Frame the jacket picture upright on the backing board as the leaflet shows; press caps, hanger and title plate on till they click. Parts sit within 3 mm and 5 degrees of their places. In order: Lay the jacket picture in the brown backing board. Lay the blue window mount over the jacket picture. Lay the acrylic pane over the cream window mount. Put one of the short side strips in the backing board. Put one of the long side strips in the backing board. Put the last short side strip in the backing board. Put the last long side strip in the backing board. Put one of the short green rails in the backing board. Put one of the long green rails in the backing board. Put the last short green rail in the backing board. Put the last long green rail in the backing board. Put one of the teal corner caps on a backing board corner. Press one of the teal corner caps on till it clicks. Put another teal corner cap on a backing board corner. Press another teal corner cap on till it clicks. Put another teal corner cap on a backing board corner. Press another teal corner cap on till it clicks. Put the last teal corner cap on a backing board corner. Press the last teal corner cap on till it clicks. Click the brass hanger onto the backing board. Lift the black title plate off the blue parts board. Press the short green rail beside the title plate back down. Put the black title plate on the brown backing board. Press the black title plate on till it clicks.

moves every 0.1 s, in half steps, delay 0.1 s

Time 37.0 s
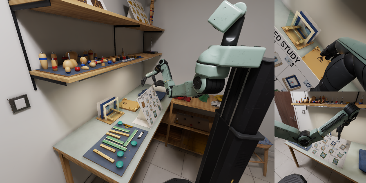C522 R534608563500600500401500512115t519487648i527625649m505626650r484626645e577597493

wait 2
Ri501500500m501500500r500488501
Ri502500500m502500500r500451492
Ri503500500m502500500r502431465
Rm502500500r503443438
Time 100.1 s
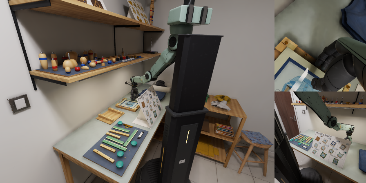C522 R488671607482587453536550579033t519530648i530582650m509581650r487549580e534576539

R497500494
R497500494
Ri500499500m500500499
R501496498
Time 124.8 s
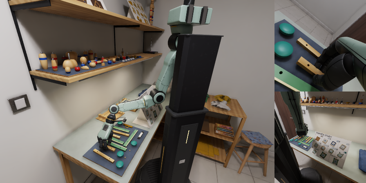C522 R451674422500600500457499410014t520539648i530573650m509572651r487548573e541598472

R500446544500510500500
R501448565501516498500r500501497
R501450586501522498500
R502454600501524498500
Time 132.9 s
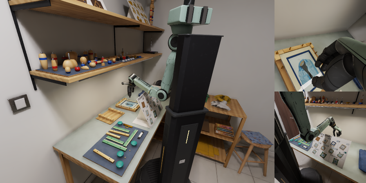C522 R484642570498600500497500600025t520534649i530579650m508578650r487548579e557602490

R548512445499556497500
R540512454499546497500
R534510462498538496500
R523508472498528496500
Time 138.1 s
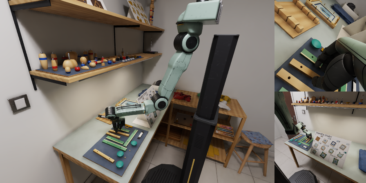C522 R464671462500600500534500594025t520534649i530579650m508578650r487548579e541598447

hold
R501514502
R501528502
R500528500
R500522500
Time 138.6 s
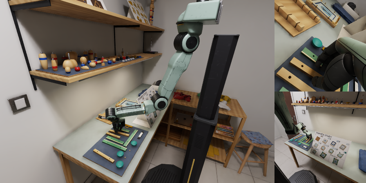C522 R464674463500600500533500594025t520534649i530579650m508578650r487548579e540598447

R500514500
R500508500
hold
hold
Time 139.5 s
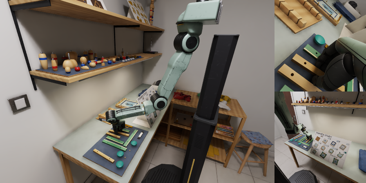C522 R464678462500600500533500594020t520536649i531575650m508575650r487548579e539597447

Rt500501500i500498500m500495500
Rt500505498i500498499m500499499
Rt501509497i499496498m500498498r500501497
Rt501510497r500500496
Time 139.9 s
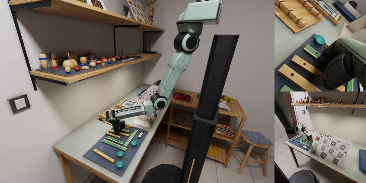C522 R464678463500600500533500594016t520538649i531572650m508572650r487548579e539597447

Rm500497499
Rr500500497
R501500502r500500497
R501490502r500500497
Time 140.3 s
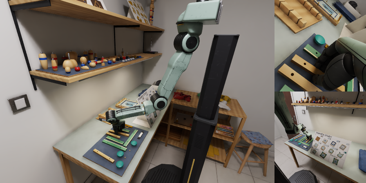C522 R464678462500600500533500594015t520539649i530572650m508573650r487548575e539597447

R499474503i500495499r500501497
R499460511m500496498r500501497
R500454523
R500462549500502500500r500501497
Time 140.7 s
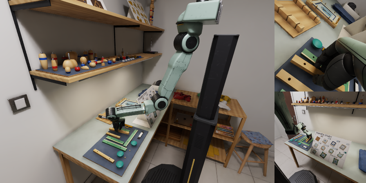C522 R464671464500600500533500594014t520539649i531572650m508573650r487549571e541598447

R500472574500504500500
R501480595502504499500
R499486608502504499500r500502499
R499486613500504500500
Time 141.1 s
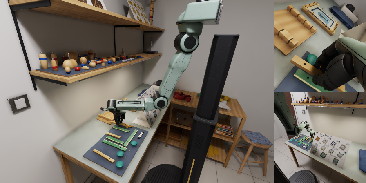C522 R464666482500600499536500593014t520539649i531572650m509573650r487550568e542598452

R499484614500504500500
R499482614503504501500
R499482614503504501500
R497480615500506500500
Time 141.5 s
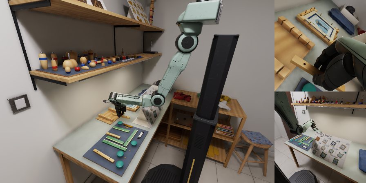C522 R463662507500600499539501592014t520539649i531572650m509573650r487552567e540597459

R497480615500506500500
R499482614502504499500
R501486614502504499500
R504490609
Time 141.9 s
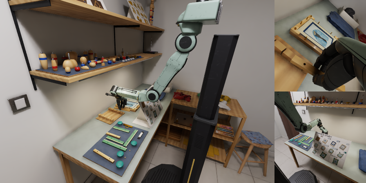C522 R463658533501600497542502591014t520539649i531572650m509573650r487552567e533594469

R508496603
R513502593
R513508582
R513518569504498501500
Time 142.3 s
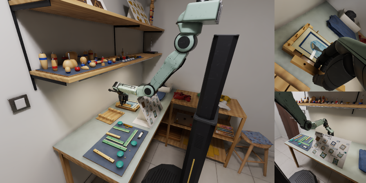C522 R465658555501600497543502590014t520539649i531572650m509573650r487552567e528589480

R513524557
R511528538
R507528525503498503500
R503526514
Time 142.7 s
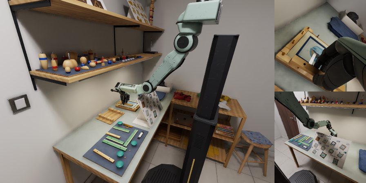C522 R468663566501600499542501591014t520539649i531572650m509573650r487552567e526585487

R500520506
R501512502
hold
R499500498
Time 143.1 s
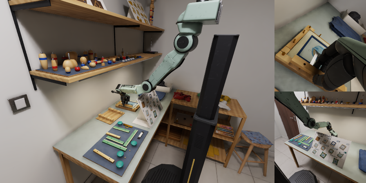C522 R468667568500600500541500591014t520539649i531572650m509573650r487552567e525584489

Rt502508498
hold
hold
R500502500502502499500
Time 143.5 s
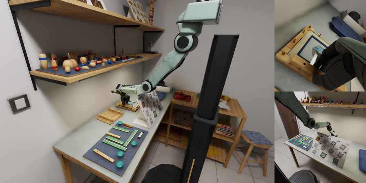C522 R468667567500600500541500591014t520539649i531572650m509573649r487552567e525584489

R501506502504504501500
R501508502505504502500
R502508499
R500506500
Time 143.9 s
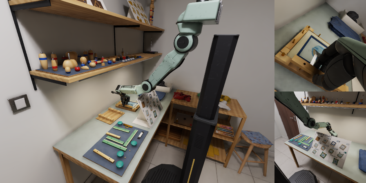C522 R468669568499600502543498590014t520539649i531572650m509573649r487552567e525584489

R500508500
R500510500
R500510500
R500508500
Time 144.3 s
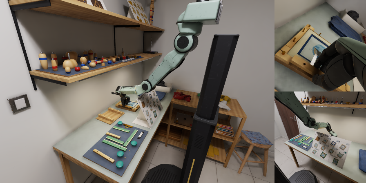C522 R468671568499600503543498590014t520539649i531572650m509573649r487552567e524583489

hold
hold
hold
hold
R500502500t501504499i499497499m500498499
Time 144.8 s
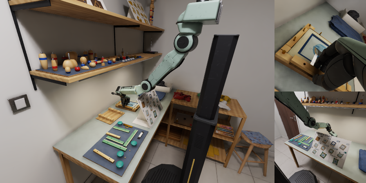C522 R468671568499600503543498590014t520539649i531572650m509573649r487552567e524583489

R500504500t500501500i500499500m500499500
Rt500499500i500501500m500501500
hold
Rt500499500i500501500m500501500
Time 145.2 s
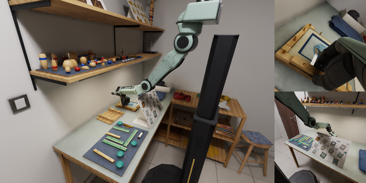C522 R468672568499600503543498590016t520537649i531573651m509573650r487552567e523582489

R500498500i500502500m500502500
R500496500t500496500i500504500m500504500
R500490500t500497500i500504500r500499502
R500480500i500504500r500498506
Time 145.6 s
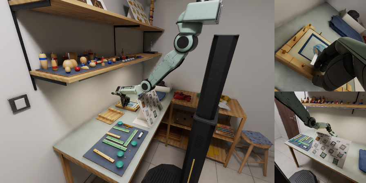C522 R468671568499600503543498590021t520536649i531575651m509576650r487552567e523583489

R499472498i500502500r500499506
R495464487499502498500r500499507
R488458472499504498500r500499506
R476466449501508496500i499499499r500498505
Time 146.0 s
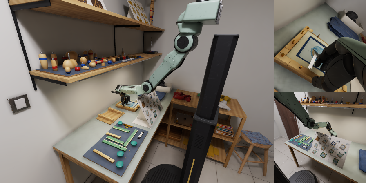C522 R468665567499600502544498590025t520534649i531579651m509578650r487550575e525585487

R470482424502510493500m499500500
R469494405502508495500
R472502389502506495500
R479506383503502497500
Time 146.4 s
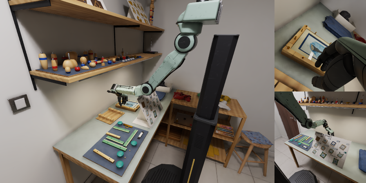C522 R462660551502600504549495587025t520534649i530578650m508578650r487548579e524586480

R484506381503498497500
R491506381503496497500
R493506380504496499500
R494508377504496499500
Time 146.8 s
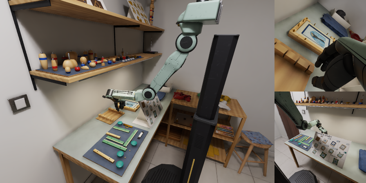C522 R459661525504600508549491587025t520534649i530578650m508578650r487548579e526591467

R494508377502494499500
R493506380501494497500
R492504380501496497500
R494504384501496497500
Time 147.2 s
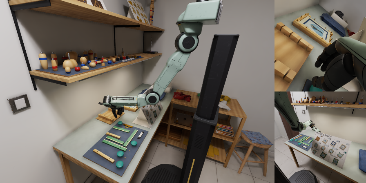C522 R458662499505599511545488588025t520534649i530578650m508578650r487548579e529593456

R494504390501494497500
R495502400501496497500
R496502408501496497500
R494506422501496497500
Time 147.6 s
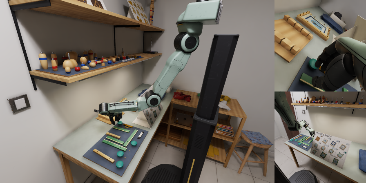C522 R457663475505599514542485589025t520534649i530578650m508578650r487548579e528593447

R494512432501498497500
R497518448
R497520461499498498500
R500522477
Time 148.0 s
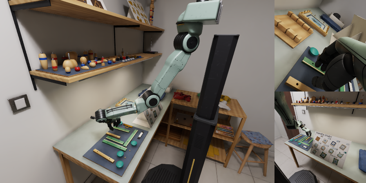C522 R456665460507598516540482590025t520534649i530578650m508578650r487548579e524590441

R499518490
R501512497
hold
hold
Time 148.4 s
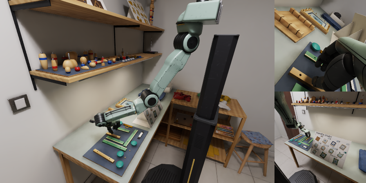C522 R456669457507598516539482590025t520534649i530578650m508578650r487548579e522588439

hold
R498514501
R497528499
R499526498
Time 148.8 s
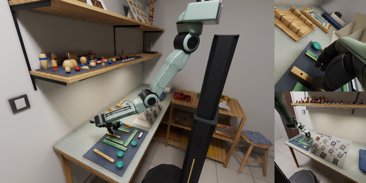C522 R456671457507598516539482590025t520534649i530578650m508578650r487548579e521588439

R500516500
R501508504
R503502508
R505502509
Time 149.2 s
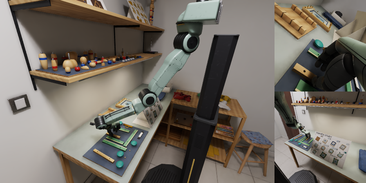C522 R456674457507598516539483590025t519534649i530578650m508578650r487548579e519586438

R505502509
R505502509t500501500
R505502509
R505502509
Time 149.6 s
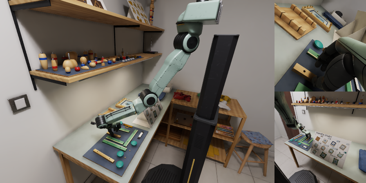C522 R457674459507599516539483590025t520534649i530578650m508578650r487548579e520588439

R503502509
R503502508
hold
hold
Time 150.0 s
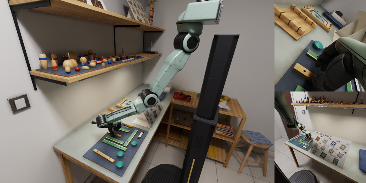C522 R457674460507599516539483590024t519534649i530578650m508578650r487548579e521588440

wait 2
R501500502
R501492502t500499499
R500484500498500501500
R499480496495500504500t500499500
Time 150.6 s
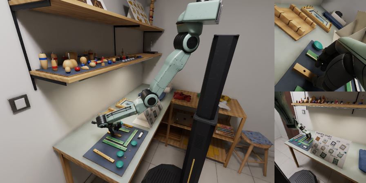C522 R457674460507599516539483590024t519535649i530578650m508578650r487548579e522589440

R498482494489500506500
R498490494486500507500
R498498494484500508500
R496502495485500505500
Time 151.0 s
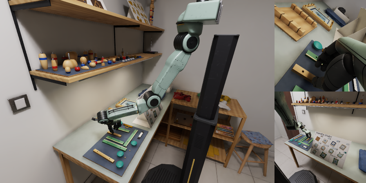C522 R457670459503600508540491591025t519534648i530578650m508578650r487548579e527592442

R497502497489500504500
hold
hold
R504514501
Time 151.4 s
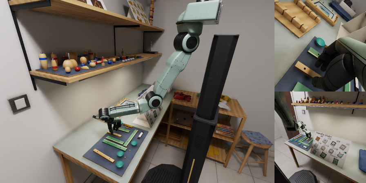C522 R456671458500600500540500592025t519534649i530578650m508578650r487548579e530593444

R505528502500498500500
R504530501
R502522499
R500514500
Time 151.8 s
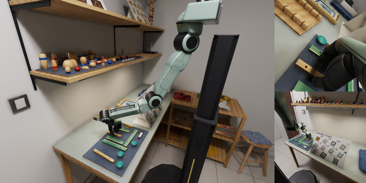C522 R457675458500600500539500592025t519534649i530578650m508578650r487548579e530593444

R500508500
hold
hold
hold
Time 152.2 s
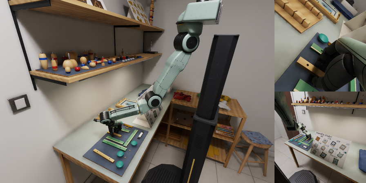C522 R457678458500600500539500592025t519534649i530578650m508578650r487548579e529593444

R500502500t500503500i500498500m500497500
R500504500t500505500i500496500m500495500
hold
Rt500504500i500496500m500495500
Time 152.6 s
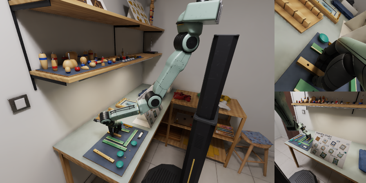C522 R457678458500600500539500592019t519536649i530575650m508574650r487548579e529593444

Rt500504500i500496500m500495500
R501502502t501500500i500496500m501500500
Rt500504499i500500499m500499499
Rt501508497i500499499m500498498r500500497
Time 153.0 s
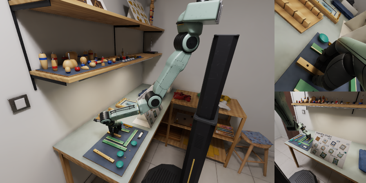C522 R457678458500600500539500592016t519537649i531572650m508572650r487548579e529593444

Rt501509497m500497498r500500496
Rt501508498i499497500m500496499
R500498500i499497499r500500497
R500490500r500500497
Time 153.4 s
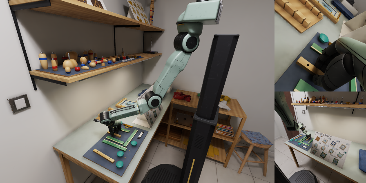C522 R457678458500600500539500592015t520539648i530573650m508572650r487548576e529593444

R500478500r500500497
R500464500r500501497
R500458500r500501497
R502462499
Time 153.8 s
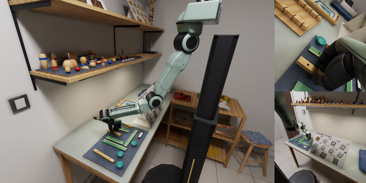C522 R457672458500600500539500592015t520539648i530573649m508572650r487549571e530594444

R500472500r500501497
R500486500
hold
R500500500r499502499
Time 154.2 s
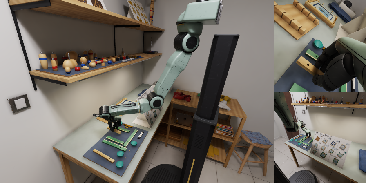C522 R457667458500600500539500592015t520539648i530573649m508572650r487550568e532594444

hold
B500500501
B504500507
B512500519
B520501532
B527501542
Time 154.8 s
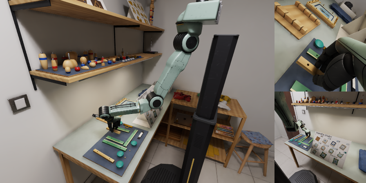C522 R455667455499600500537500593015t520539648i530573649m508572650r486552567e530594444

R496502499 B532501549
B535502555
B536502558
B535502555
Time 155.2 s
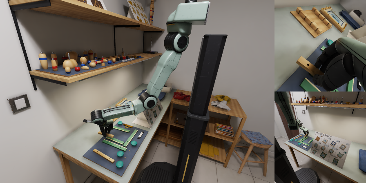C522 R442667442500600500523500597015t520539648i530573649m508572650r486552567e518594442

B532502550
B527501543
B521501531
B513500520
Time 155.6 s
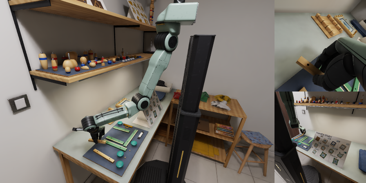C522 R431667426500600500507500600015t520539648i530573649m508572650r486552567e507594437

hold
R504498502
hold
hold
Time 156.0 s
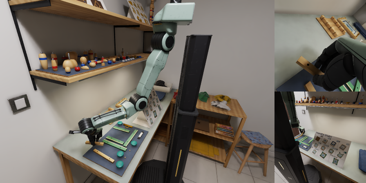C522 R429667422500600500504500600015t520539648i530573649m508572650r486552567e504594436

hold
R498500512500504500500
R499498528500508500500
R500496544500510500500
